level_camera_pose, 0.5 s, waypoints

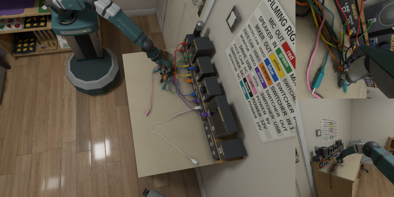R 144 971 565, 3 88 -48, 100 0 5, 4, tips 15 34 124, 15 64 126, 6 43 65. Base. Camera 996, 3 92 38, 100 -4 0
R536743391503588452600500505004t500500500i500500500m500500500 B500500500

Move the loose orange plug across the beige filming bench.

R530740393495596472599500483000t503526489i506470487m500501498
